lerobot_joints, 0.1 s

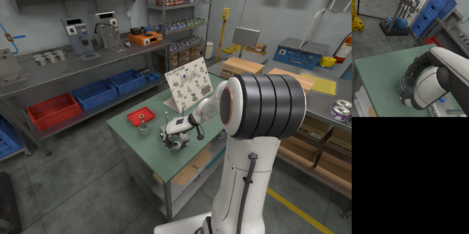R joints 14 15 121 37 58 -132, 528 27 67, 1 2 -100, 42 91 2, 50, tips 22 28 177, 33 99 178, 8 99 178, -14 59 81, -31 59 73. Torso joints 520. Base. Head -13 42. Camera 23 138 743, 72 -16 -67, -22 -98 0
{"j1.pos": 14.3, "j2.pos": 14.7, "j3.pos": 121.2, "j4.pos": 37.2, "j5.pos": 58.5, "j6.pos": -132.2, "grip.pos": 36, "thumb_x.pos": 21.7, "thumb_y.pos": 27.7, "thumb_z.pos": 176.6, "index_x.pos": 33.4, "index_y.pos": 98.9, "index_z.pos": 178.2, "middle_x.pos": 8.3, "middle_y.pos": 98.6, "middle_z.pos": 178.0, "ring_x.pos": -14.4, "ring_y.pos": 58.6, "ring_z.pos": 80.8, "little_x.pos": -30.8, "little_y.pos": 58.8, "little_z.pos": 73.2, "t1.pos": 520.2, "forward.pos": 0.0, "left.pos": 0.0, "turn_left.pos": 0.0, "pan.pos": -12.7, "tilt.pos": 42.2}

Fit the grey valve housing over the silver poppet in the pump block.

{"j1.pos": 14.4, "j2.pos": 10.1, "j3.pos": 118.9, "j4.pos": 31.2, "j5.pos": 63.9, "j6.pos": -127.0, "grip.pos": 26, "thumb_x.pos": 23.6, "thumb_y.pos": 56.0, "thumb_z.pos": 170.4, "index_x.pos": 31.7, "index_y.pos": 84.6, "index_z.pos": 175.0, "middle_x.pos": 8.8, "middle_y.pos": 84.4, "middle_z.pos": 173.8, "ring_x.pos": -14.8, "ring_y.pos": 59.9, "ring_z.pos": 80.2, "little_x.pos": -30.2, "little_y.pos": 58.7, "little_z.pos": 73.0, "t1.pos": 520.5, "forward.pos": -0.2, "left.pos": 0.0, "turn_left.pos": 0.0, "pan.pos": -12.7, "tilt.pos": 42.2}
